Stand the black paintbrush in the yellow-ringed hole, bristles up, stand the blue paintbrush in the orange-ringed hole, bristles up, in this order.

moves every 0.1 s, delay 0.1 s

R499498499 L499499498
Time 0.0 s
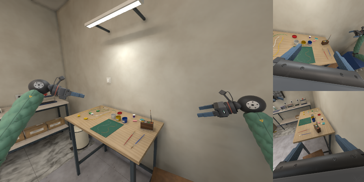C511 R602557391429542557561496579110e661641297 L409536411578536552559487420110e351611301

R493501503
R482506509501501501500
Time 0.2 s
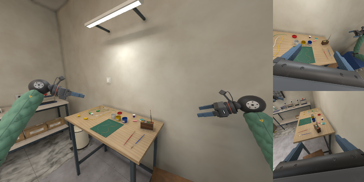C511 R601557391429542557561496579110e661641298 L409536411578536552559487420110e351611301

R471511514503503502500
R463514518505504503491
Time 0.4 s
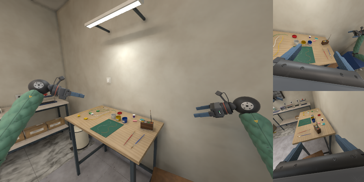C511 R597559394429541558562496578110e661641298 L409536411578536552559487420110e351611301

R459514519505504504500 L500498499
R458515520505505505487
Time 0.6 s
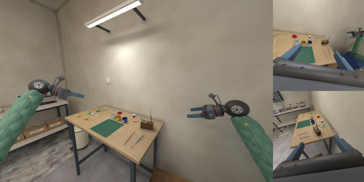C511 R589563398430537561564495576101e658644299 L409536411578536552559487420110e351611301

R458516520506505505500
R459515519506505505487
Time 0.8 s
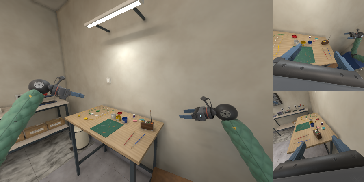C511 R580567403431532565567494574088e655647300 L409536411578536552559487420110e352611301

R458515519506505505500e472522512
R459514521506505505487e468524514
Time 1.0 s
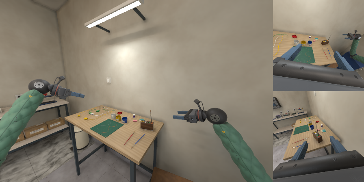C511 R571570407433527569570494571075e651651301 L409536411578536552559487420110e352611301

R459515523506505505500
R462515524505505505487
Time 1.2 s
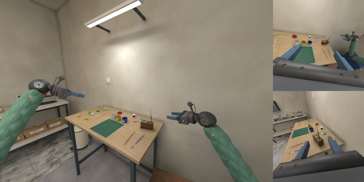C511 R562574412434522572573493568062e644656304 L409536411578536552559487420110e352611301

R464515526505505505500
R467513527505505504491
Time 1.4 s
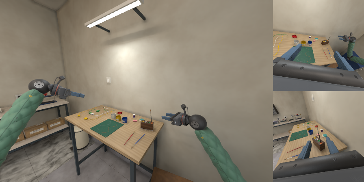C511 R554577418436517575575494565049e637661307 L410536411578536552559487420110e352611301

R472511525504504503500
R481507518503502502500
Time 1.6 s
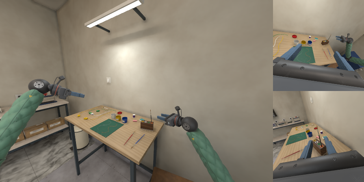C511 R547581424439513578578494562040e629665309 L410536411578536552559487420110e352610301

R490504510
R496501504
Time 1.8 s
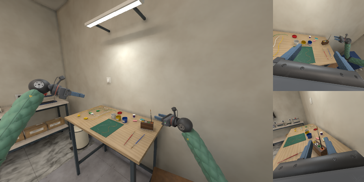C511 R544582428439511579579494562040e625667311 L410536411578536552559487420110e352610301

hold
hold
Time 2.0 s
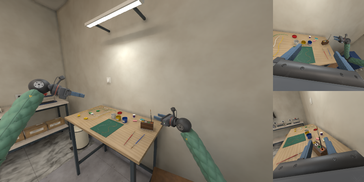C511 R544583428439510579579494562040e623668312 L410536410578536552559487420110e352610301

hold
R499498499
hold
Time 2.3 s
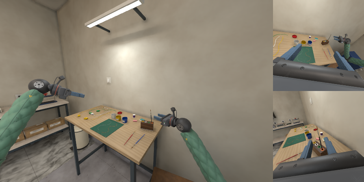C511 R544583428439510579579494562040e623668312 L410536411578536552559487420110e352610301

R497500503
R493503509500500500496
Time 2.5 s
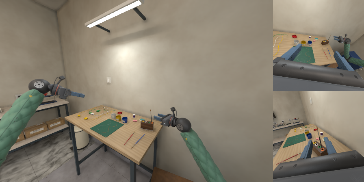C511 R543583428439510579579494561040e623668312 L410536411578536552559487420110e352610301

R488505514
R485506518500500500496
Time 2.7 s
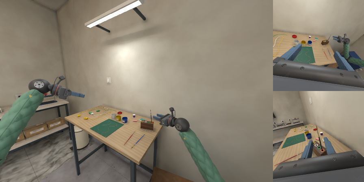C511 R542584431439511579579494562036e622668313 L410536411578536552559487420110e352610301

R484507519
R485507518500501500497
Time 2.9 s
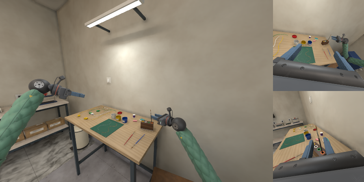C511 R538586436439511579579494562033e619668316 L410536411578536552559487420110e352610301

R488505515
R490503511500500500496
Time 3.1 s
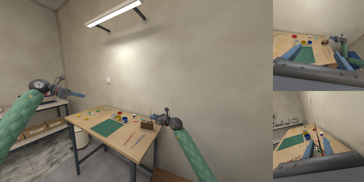C511 R535588440440511579579494561030e616668318 L410536411578536552559487420110e352610301

R493502507
R496501504
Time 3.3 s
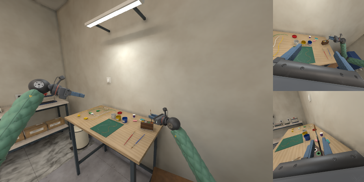C511 R533589442439511579579494561026e614668319 L410536410578536552559487420110e352610301

R498500502
hold
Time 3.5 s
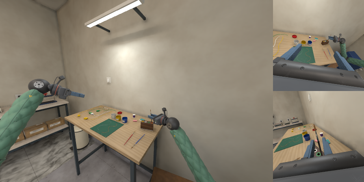C511 R533589443439511579579494561026e613669320 L410536410578536552559487420110e352610301

hold
R499498499500500500474
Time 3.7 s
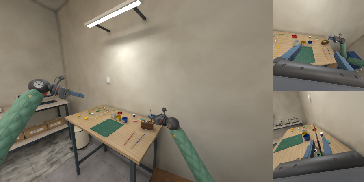C511 R533589443440511579579494561026e613669320 L410536410578536552559487420110e352610301

hold
hold
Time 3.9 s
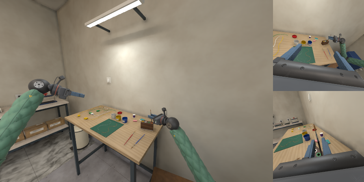C511 R532589443439511579579494561011e613669320 L410536410578536552559487420110e352610301

hold
hold
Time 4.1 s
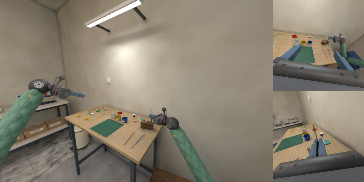C511 R532589443440511579579494561004e613668320 L410536411578536552559487420110e352610301

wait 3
R500498498
R500497498
R500497498
hold
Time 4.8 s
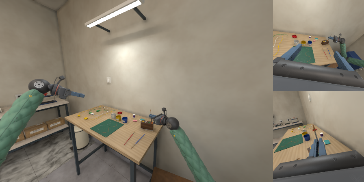C511 R532589443439511579579494561004e613668320 L410536411578536552559487420110e352610301

hold
R499492499
R498484499
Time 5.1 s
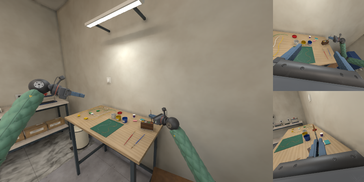C511 R532589443439511579579494561004e613668320 L410536410578536552559487420110e352610301

R498478500
R497475500
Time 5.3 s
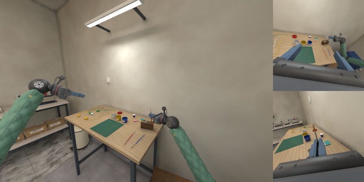C511 R532586443440511579579494561004e612667322 L410536410578536552559487420110e352610301

R497472500
R495472500
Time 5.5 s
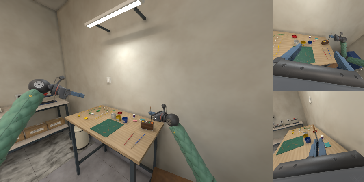C511 R532581443440511579579494561004e612665326 L410536411578536552559487420110e352610301

R486471503502500503500
R475473506503500506500
